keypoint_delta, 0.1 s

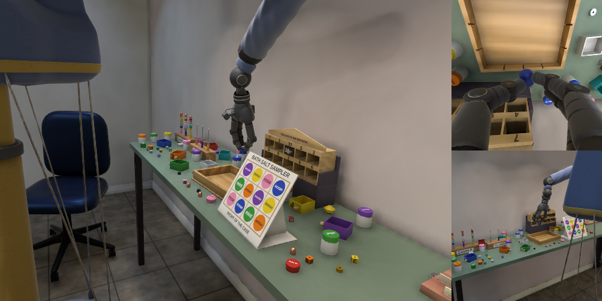R 86 287 1165, 12 97 19, -49 -11 86, 21, tips 0 -13 173, 15 17 177, -15 44 180. Base. Camera 442, 1 26 97, 100 -4 0

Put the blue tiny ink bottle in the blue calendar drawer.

R456496551495498507516501484t500503499i500496499m500500500 B500500500
